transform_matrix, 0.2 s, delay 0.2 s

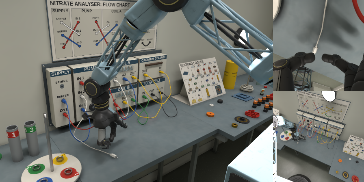R 699 192 65, -12 -13 -98, 50 -86 5, 16, tips 0 -21 158, 30 125 157, 0 19 160, -30 125 157. Base. Camera 13 701 652, 67 -65 -37, -68 -73 3
matrix: 0.856 0.503 -0.118 0.699 0.489 -0.863 -0.128 0.192 -0.167 0.052 -0.985 0.065; gripper: 0.016; thumb: 0.000 -0.021 0.158; index: 0.030 0.125 0.157; middle: 0.000 0.019 0.160; ring: -0.030 0.125 0.157
base: 0.000 0.000 0.000

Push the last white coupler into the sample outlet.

matrix: 0.879 0.461 -0.124 0.698 0.448 -0.886 -0.122 0.194 -0.166 0.052 -0.985 0.046; index: 0.030 0.124 0.157; middle: 0.000 0.018 0.160
